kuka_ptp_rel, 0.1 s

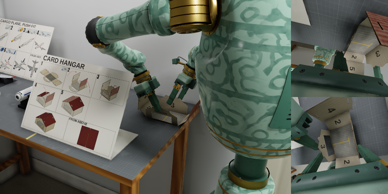R joints 33 -1 -53 81 60 -94 39, 412 94 911, 11 38 -92, 69 -69 -20, 110. L joints 71 40 -107 81 134 -73 -87, 375 184 898, -39 -38 -84, 70 -71 0, 0. Torso joints 455. Base. Camera -691 570 1460, 87 -27 -41, -28 -96 3

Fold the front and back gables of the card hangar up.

R: PTP_REL {A1 -0.44, A2 -0.44, A3 -0.65, A4 0.47, A5 -1.26, A6 -0.10, A7 1.10}
L: PTP_REL {A1 -0.05, A2 -1.09, A3 0.23, A4 -1.23, A5 0.38, A6 -0.36, A7 0.05}
